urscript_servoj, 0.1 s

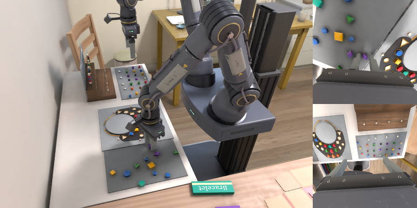R joints -12 12 6 99 -21 77 24, 408 -178 1034, 0 0 -100, 0 -100 0, 110. L joints -7 31 -9 114 -25 37 43, 413 216 821, 0 0 -100, 41 -91 0, 26. Torso joints 464. Camera 555 830 1497, -21 -77 -61, -97 26 0
servoj([-0.2124, 0.2096, 0.0970, 1.7208, -0.3628, 1.3388, 0.4154]) # right
rq_move(0) # right
servoj([-0.1222, 0.5448, -0.1642, 1.9940, -0.4420, 0.6510, 0.7589]) # left
rq_move(195) # left
set_torso([0.464])

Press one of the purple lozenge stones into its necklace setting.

servoj([-0.1235, 0.5464, -0.1649, 1.9944, -0.4419, 0.6498, 0.7604]) # left
rq_move(255) # left
